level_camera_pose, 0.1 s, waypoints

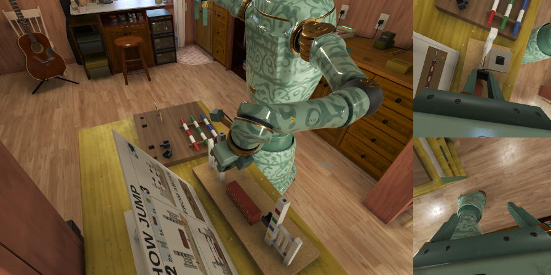R -30 272 1147, 0 100 0, -32 0 95, 110. L 50 454 413, -19 92 33, 87 0 49, 23. Base. Camera 559, 0 65 76, 100 1 0
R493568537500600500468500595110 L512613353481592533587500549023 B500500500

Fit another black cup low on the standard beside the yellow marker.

R492568537 L511614355482593532587500549001
